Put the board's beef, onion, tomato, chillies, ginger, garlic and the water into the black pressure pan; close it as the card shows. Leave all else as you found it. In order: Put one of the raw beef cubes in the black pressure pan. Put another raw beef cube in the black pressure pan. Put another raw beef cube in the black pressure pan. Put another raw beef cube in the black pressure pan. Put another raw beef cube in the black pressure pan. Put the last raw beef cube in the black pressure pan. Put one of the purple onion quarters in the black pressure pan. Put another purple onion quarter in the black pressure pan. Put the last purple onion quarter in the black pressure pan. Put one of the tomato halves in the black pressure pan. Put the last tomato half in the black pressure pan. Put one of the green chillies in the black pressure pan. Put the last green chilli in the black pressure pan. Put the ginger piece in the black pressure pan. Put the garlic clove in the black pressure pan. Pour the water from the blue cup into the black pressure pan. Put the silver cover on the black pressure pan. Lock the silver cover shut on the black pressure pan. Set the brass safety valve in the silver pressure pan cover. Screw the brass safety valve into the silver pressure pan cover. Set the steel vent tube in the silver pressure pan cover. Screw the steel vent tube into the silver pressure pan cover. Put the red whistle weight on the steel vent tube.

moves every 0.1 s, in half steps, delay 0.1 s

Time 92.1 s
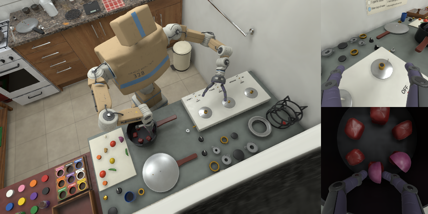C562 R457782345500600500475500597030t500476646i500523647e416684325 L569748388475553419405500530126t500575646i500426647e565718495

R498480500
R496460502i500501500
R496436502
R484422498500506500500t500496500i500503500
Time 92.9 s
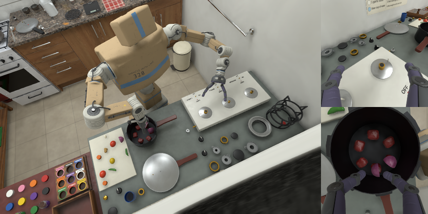C562 R444762342501600500500500600038t500472647i500527647e400669323 L569748389474553419405500530126t500575646i500426647e565718495

R398498478500554502500
R396500478500556500500
R400498478500554500500
R396498478500556502500
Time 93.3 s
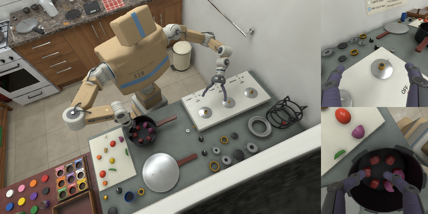C562 R422762337501600500541500591038t500472647i500527647e375671323 L569748388474553419405500530126t500575646i500426647e565718495

R400498478500554502500
R410512480500556502500
R430534486500556502500
R458542492500546500500
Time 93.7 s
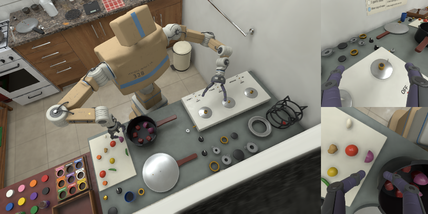C562 R404766333500600500574500567038t500472647i500527647e354678331 L569748388475553419405500530126t500575646i500426647e565718495

R482536498500530500500
R496520502500514502500
R500508502
R500500502498502500500
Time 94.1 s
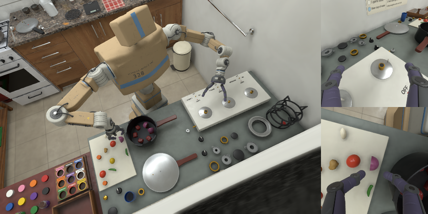C562 R401772332500600501583500556038t500472647i500527647e353681331 L569748388475553419405500530126t500575646i500426647e565718495

hold
hold
R498506502504502494500
R498518500508508488500
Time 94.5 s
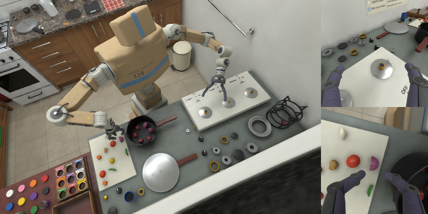C562 R401772332501600501584498555038t500472647i500527647e352681332 L569748388475553419405500530126t500575646i500426647e565718495

R496534498510512484500
R494544498510512482500
R494546500506510486500
R496542500
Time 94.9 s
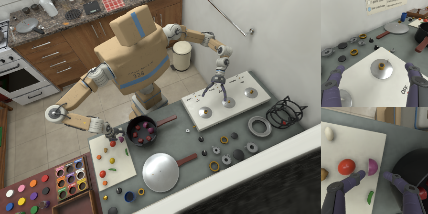C562 R401781332513599507587485547038t500472647i500527647e346686336 L569748388475553419405500530126t500575646i500426647e565718495

R500532500
R500520502
R500508502
hold
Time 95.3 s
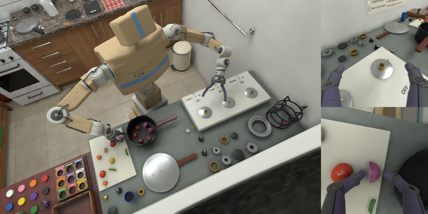C562 R401787332513599507587485546037t500473646i500527647e347687335 L569748388475553419405500530126t500575646i500426647e565718495

Rt500505500i500495500
hold
Rt500505500i500495500
Rt500505500i500495500
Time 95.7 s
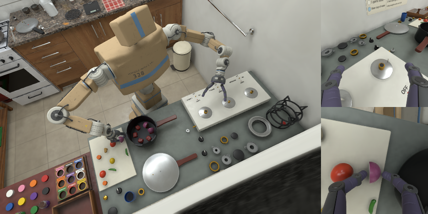C562 R401787332513599507587485546029t500477646i500522647e347687335 L569748388475553419405500530126t500575646i500426647e565718495

Rt500505500i500495500
Rt500505500i500495500
Rt500505500i500495500
Rt500502499i500496498
Rt500505498i500491497
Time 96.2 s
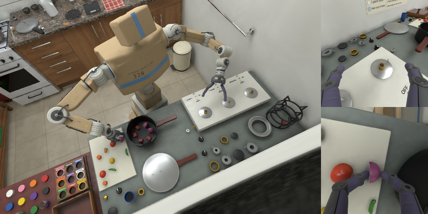C562 R401787332513599507587485546021t500482647i500519647e347687335 L569748388475553419405500530126t500575646i500426647e565718495

Rt500508496i500486494
R498498502i500487495
Rt500509497
hold
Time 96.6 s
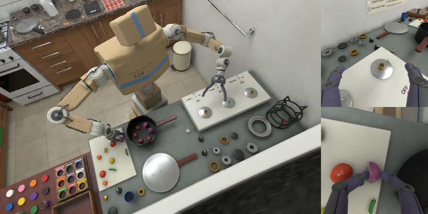C562 R401787332513599507587485546018t500482646i500517646e347687335 L569748388475553419405500530126t500575646i500426647e565718495

hold
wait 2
R502496502
hold
hold
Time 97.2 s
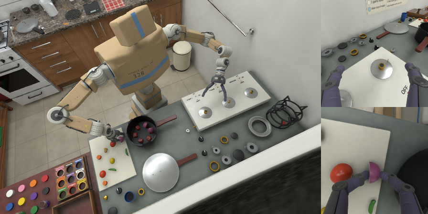C562 R401787332513599507587485546018t500483646i500517646e348687335 L569748388475553419405500530126t500575646i500426647e565718495

hold
R498486502
R498468502
R500442502
